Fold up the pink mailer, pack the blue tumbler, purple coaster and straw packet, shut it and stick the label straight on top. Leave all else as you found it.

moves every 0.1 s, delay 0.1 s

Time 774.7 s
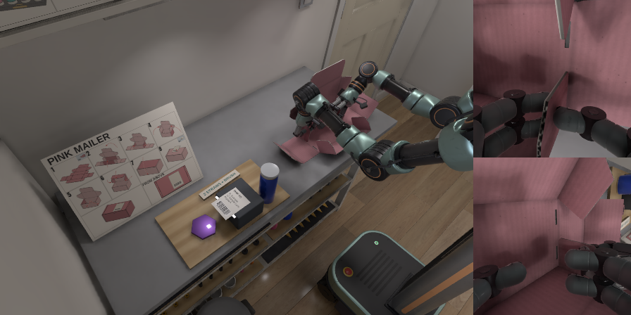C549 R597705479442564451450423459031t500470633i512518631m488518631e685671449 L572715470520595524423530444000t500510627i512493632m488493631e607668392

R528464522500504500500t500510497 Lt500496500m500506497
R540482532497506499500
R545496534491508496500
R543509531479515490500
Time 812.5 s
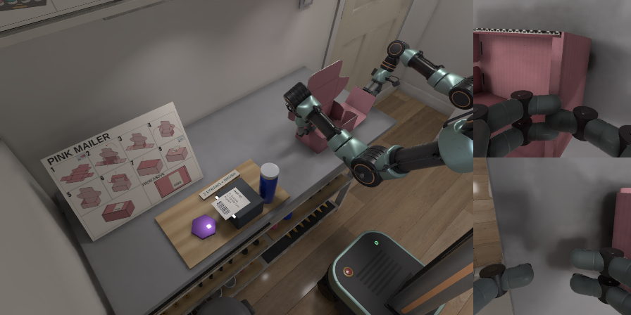C549 R648718523468591475429459442028t500476629i512522631m488522631e709669470 L574706463540588526433547443000t500503626i512499628m488499627e600669387

R475497479
R472489477498500501500
R470482475496500502500
R468477474494500503500
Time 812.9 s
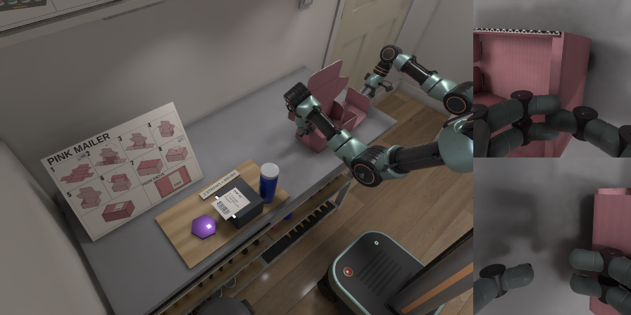C549 R637716514467591473429458443028t500477629i512522631m488522630e702670465 L574706463540588526433547443000t500503626i512499628m488499627e600669387

R468476474493500503500
R468478473492500504500
R468483474492500504500i500502501
R469489475493501505500m500502502
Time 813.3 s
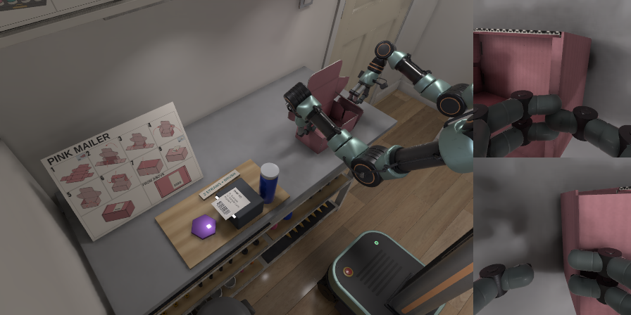C549 R626708505464587466431450447027t500477629i512521630m488520630e696670463 L574706463540588526432547443000t500503626i512499628m488499627e600669387

R474497478m500503502
R483507484
R490516491502499498500
R496523495503499496500
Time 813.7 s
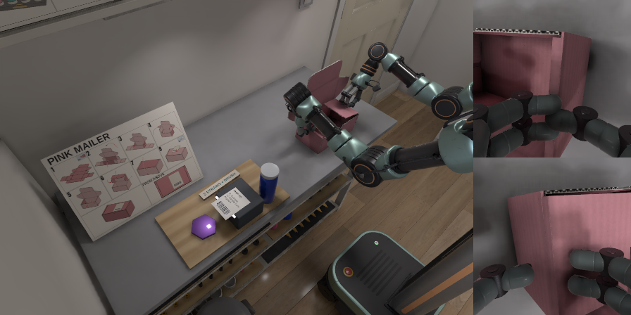C549 R615706496459583461433444451028t500477629i512522631m488522630e689669458 L574706463540588526433547443000t500503626i512499628m488499627e600669387

R499525498504499494500
R501524499504500495500
R501521500504500496500
R502514500i500498500m500499500
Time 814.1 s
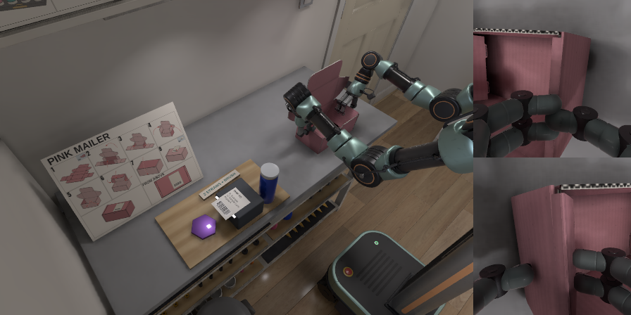C549 R614715495465587464431451448030t500477629i512523631m488524632e687669456 L574706463540588526433547443000t500503626i512499628m488499627e600669387

Rm500498500
Rm500497499
Ri500497499
Rt500503501i500499500m500498499
Rt500504500
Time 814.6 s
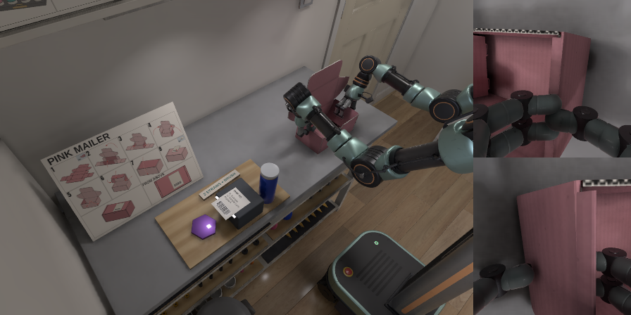C549 R614718495467588466430453447030t500477629i512524631m488524632e686669455 L574706463540588526433547443000t500503626i512499628m488499627e600669387

R502501501499500501500
R502502501t500498500m500498499
R503503502t500501498i500495498m500495498
R504503502t500505497i500492497m500492497
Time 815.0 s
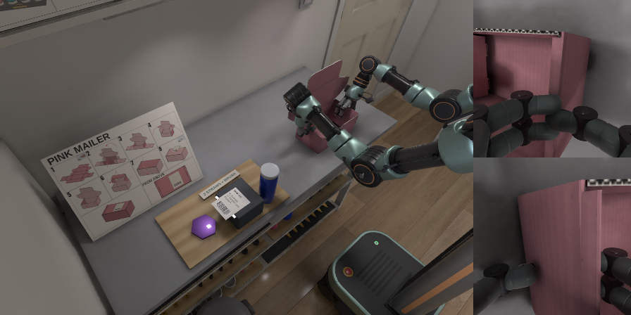C549 R614719495466587466430452447029t500479630i512525631m488525631e687669456 L574706463540588526433547443000t500503626i512499628m488499627e600669387

R504503503t500508496i500491496m500490496
R504502503
Rt500505498i500492497
Ri500493498m500493498
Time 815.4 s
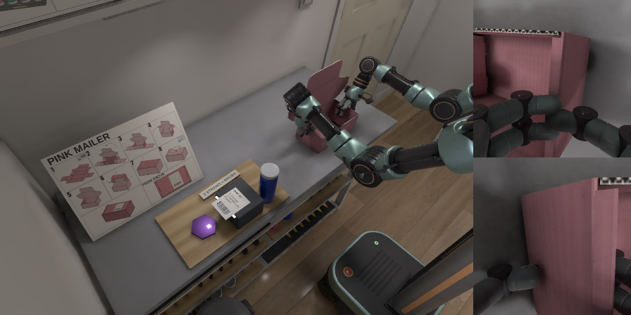C549 R615720496466587465430452447021t500483627i512521629m488521630e687670456 L574706463540588526433547443000t500503626i512499628m488499627e600669387

R501499500t500504499i500493498m500492498 L501499500500500500500
Rt500505499i500493498
Ri500493498
Rt500506498m500492497 Lt500493496i500506497m500505497
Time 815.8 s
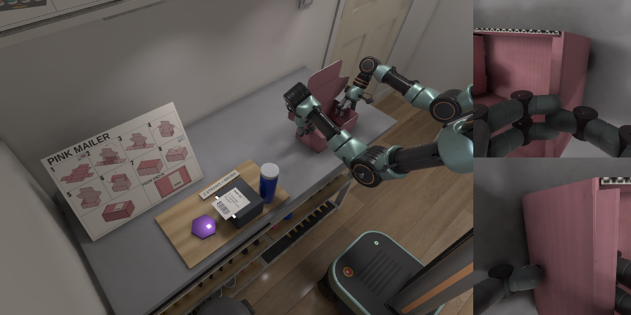C549 R615720496466588466430452447019t500483627i512520630m488520630e687670456 L574705463540588526432547443000t500503626i512499628m488499628e600669387

Ri500492497
Lt500494496m500505498
Li500505497
R501500500 L501502499t500495497m500504498
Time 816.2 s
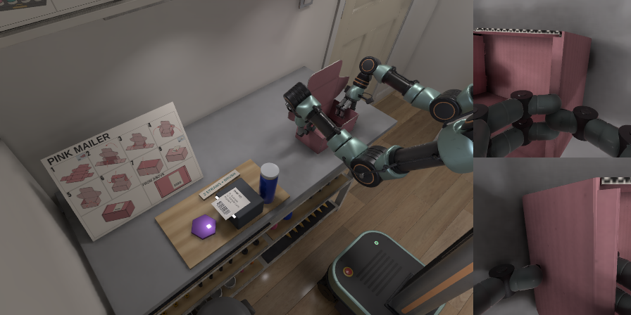C549 R615720496466588466430452447018t500484627i512519630m488519630e687670456 L574705464540588526433547443000t500504627i512499629m488499628e600669387

R501500501 L501504499499500500500i500504497
R502500502499500501500 L502505499m500504499
R502501502 L502505499i500505497m500505498
hold
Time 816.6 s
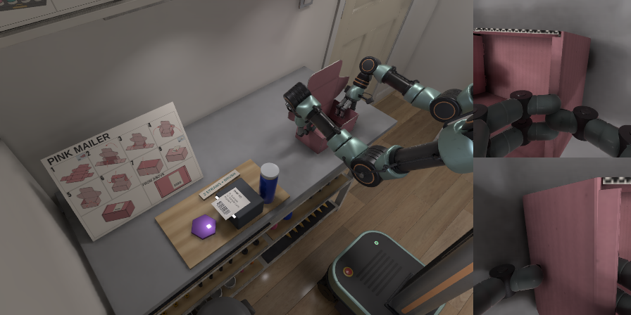C549 R615720496466587465430452447017t500485627i512519630m488519630e687669456 L574705463540588526432547443000t500503627i512498629m488499628e600668387

hold
R501503501t500506498i500492497m500492497
R501507501
R501511501
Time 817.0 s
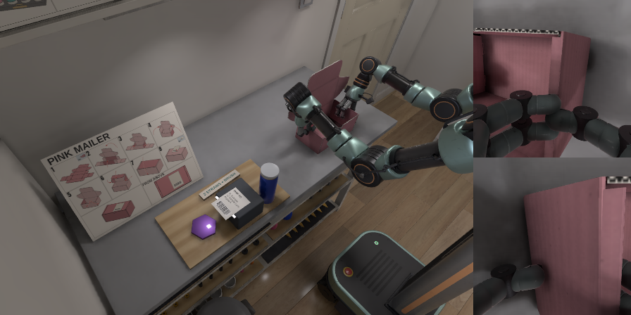C549 R615720496466587465430452447015t500486627i512518630m488518630e687669456 L574706463539588526432547443000t500503626i512498628m488499627e600668387

R500514500t500503500m500493498 Lm500505499
R500516500t500502502i500493498m500493498
R501518499
R501520499
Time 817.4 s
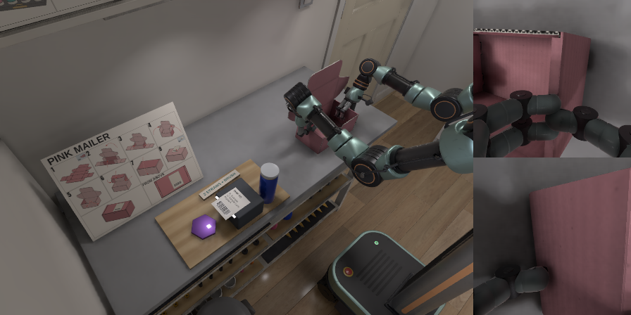C549 R615722497465587466431452446010t500489624i512516629m488516629e687669457 L574706463539588526432547443000t500504627i512499629m488499628e600668387

R501520498
R501519498
hold
hold
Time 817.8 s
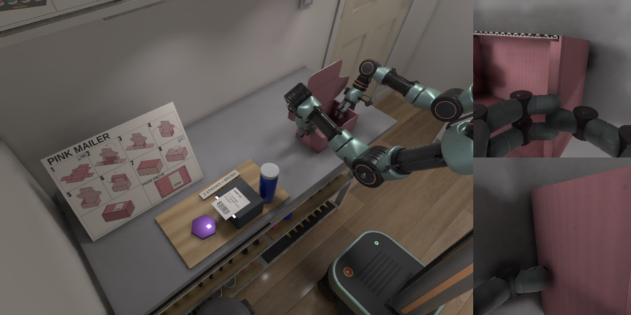C549 R615723497465588468431453446010t500489624i512516629m488516629e687669457 L574706463539588526432547443000t500504627i512499629m488499628e600668387

hold
hold
R501508497t500502501i500496498m500495498 L500501502
R501498497t500501500i500498499m500498499 L500497502
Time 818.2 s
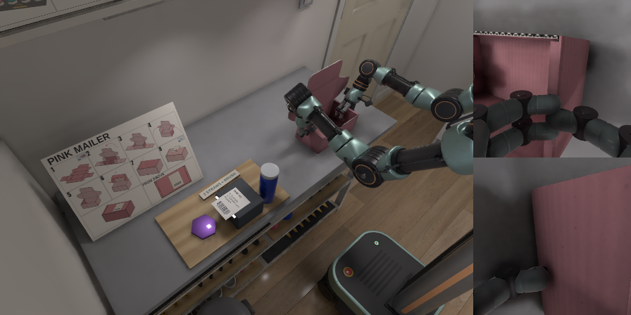C549 R615723497465588468431453446010t500489624i512516629m488516629e687669457 L574706463539588526432547443000t500504627i512499629m488499628e600668387

R500491496497500500500t500499500i500501500m500501500 L500493502i500505498m500504499
R499485496499500500500t500498500i500502500m500503500 L501490500t500496498i500504498
R500479496500500499500t500497499i500504500m500504500 L503487498500500500500m500503499
R501476497t500496501i500505500m500505500 L502488497t500497498i500503498
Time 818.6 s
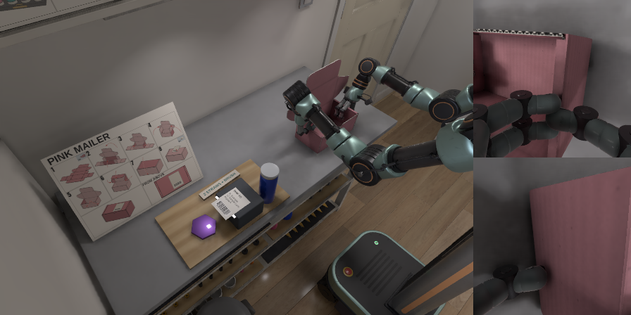C549 R614720497466588467430453446012t500487625i512516629m488517629e687670455 L574704464540588525433547443000t500504627i512498629m488499629e600668388

R500472498500500499500t500493502 L501490496501500500500t500497498m500502498
R500465500500500500500t500493503i500504501m500503501 L500492496502500501500
R503459501502500504500t500494503 L499494494504500502500t500499499i500501499m500501499
R509458502504500509500t500496502 L499494492505500503500t500501501i500499501m500499501
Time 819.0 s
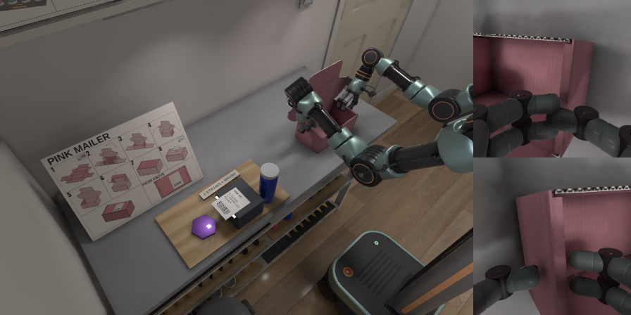C549 R614709496468589467429454446024t500481627i512521630m488521629e685669455 L574700463539588526432547443000t500504628i512498629m488498629e600669387

R526470504510500515500t500497502m500501501 L500494490505500503500t500502501m500499501
R542484507515499520500 L500493491505500503500i500499500
R552492509518498523500 L500494491505500502500
R552493509518498522500 L500494492504500502500
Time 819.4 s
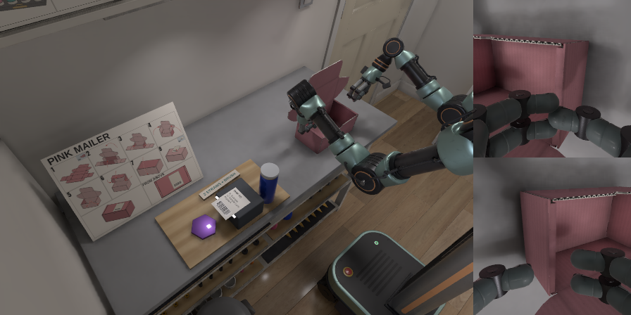C549 R623696498451585479438449440029t500476629i512523630m488523631e700675453 L573697459536587533431548447000t500506628i512497630m488497630e600671382

R552494508518499520500 L499495492504500502500
R547493506517500517500 L499494493505500503500t500499500i500501500
R532495503512500511500 L499496494
R513497500505500505500
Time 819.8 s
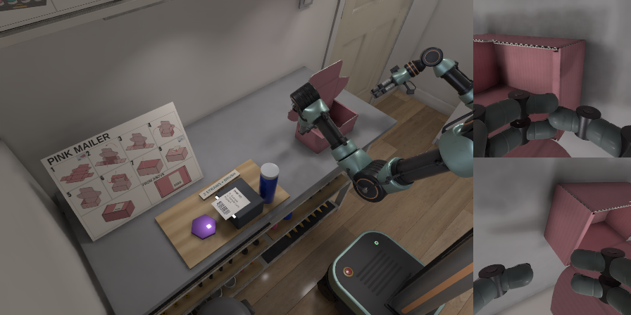C549 R644693502429571499453452426030t500476630i512523630m488523631e742674452 L573695457533586538429549450000t500506628i512497630m488497630e600673377

hold
hold
L500500499
hold
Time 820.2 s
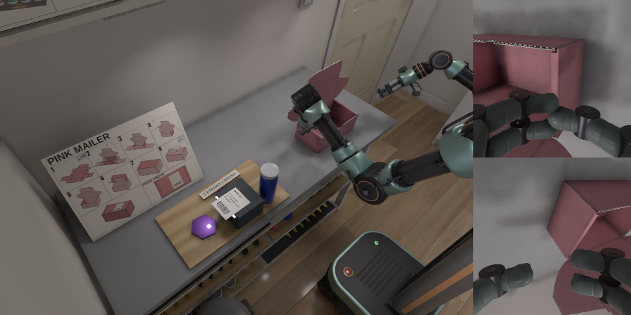C549 R646692503426568501455453424030t500476630i512523630m488523631e749671452 L572695456532586539429549450000t500505629i512497630m488497630e600674376

hold
R502499499 L502499498
hold
L501499499
